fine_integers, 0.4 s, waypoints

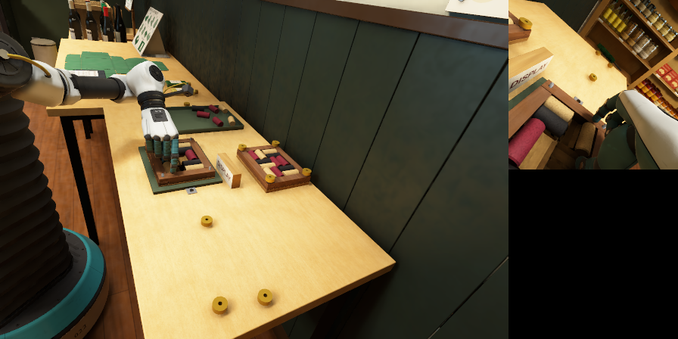R 191 -534 39, -12 -15 -98, -58 -79 19, 37, tips 14 11 124, 14 82 125, 7 45 64, -10 42 57, -22 41 51. Base. Camera -299 -910 430, 81 25 -53, 38 -91 15
19090,-53414,3916,28119,-9274,-1086,3670,1422,1149,12430,1398,8173,12539,663,4465,6393,-1033,4184,5669,-2218,4125,5142,0,0,0

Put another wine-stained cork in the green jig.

19156,-53399,4719,28115,-9272,-1084,3863,1528,994,12427,1507,8348,12536,663,4371,7358,-1027,4024,6173,-2135,3980,5807,2,8,-4
